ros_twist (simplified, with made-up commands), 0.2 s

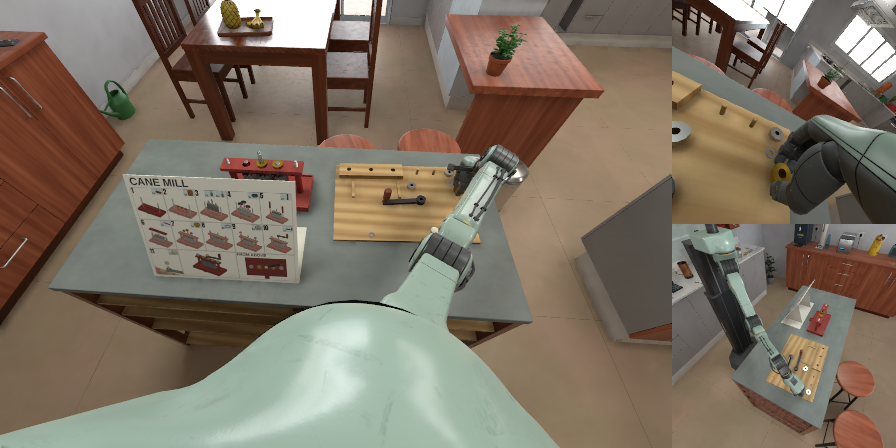R 809 -283 33, 0 1 -100, 99 -13 0, 23, tips 20 35 148, 31 77 150, 7 76 149, -14 49 71. Base. Head 11 56. Camera 100 13 753, 55 11 -83, 19 -98 0

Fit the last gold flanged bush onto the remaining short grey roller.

twist: {linear: {x: -0.010, y: 0.051, z: 0.055}, angular: {x: 0.00, y: 0.00, z: 0.00}}
gripper: {position: 0.008}
thumb: {thumb_x: 0.000, thumb_y: 0.000, thumb_z: 0.000}
index: {index_x: 0.000, index_y: 0.000, index_z: 0.000}
middle: {middle_x: 0.000, middle_y: 0.000, middle_z: 0.000}
ring: {ring_x: 0.000, ring_y: 0.001, ring_z: -0.005}
cmd_vel: {linear: {x: 0.000, y: 0.000}, angular: {z: 0.00}}
head: {pan: 0.00, tilt: 0.00}
